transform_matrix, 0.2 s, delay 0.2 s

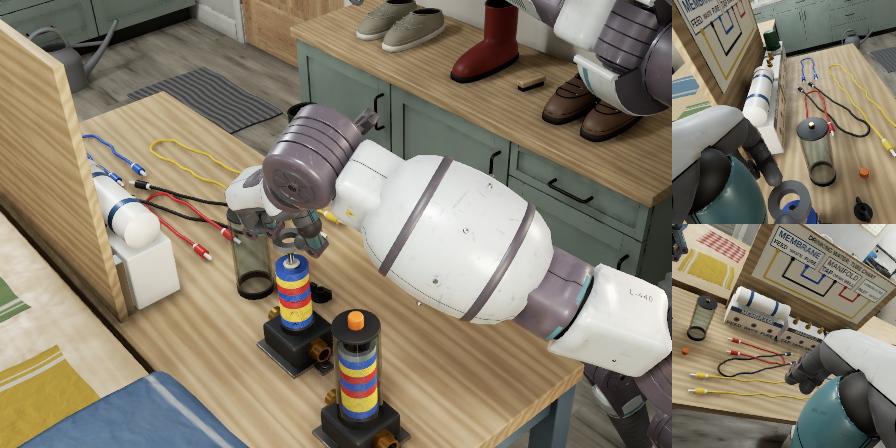R 451 -401 344, 0 0 -100, 99 -16 0, 119, tips 21 -14 152, 30 130 154, 6 130 155. L 822 -45 193, -23 -14 -96, -50 86 0, 19, tips 25 -30 133, 25 -84 135, 9 -56 78. Camera 1127 786 859, -34 -74 -59, -89 45 -5
right matrix: 0.163 0.987 0.003 0.451 0.987 -0.163 -0.003 -0.401 -0.002 0.004 -1.000 0.344; gripper: 0.119; thumb: 0.021 -0.014 0.152; index: 0.030 0.130 0.154; middle: 0.006 0.130 0.155
left matrix: -0.832 -0.503 -0.234 0.822 -0.484 0.864 -0.136 -0.045 0.271 0.000 -0.963 0.193; gripper: 0.019; thumb: 0.025 -0.030 0.133; index: 0.025 -0.084 0.135; middle: 0.009 -0.056 0.078

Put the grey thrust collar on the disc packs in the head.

right matrix: 0.163 0.987 0.003 0.450 0.987 -0.163 -0.003 -0.401 -0.002 0.004 -1.000 0.344
left matrix: -0.832 -0.503 -0.236 0.821 -0.483 0.864 -0.139 -0.045 0.274 -0.002 -0.962 0.188; gripper: 0.004; thumb: 0.024 -0.035 0.131; index: 0.026 -0.078 0.133
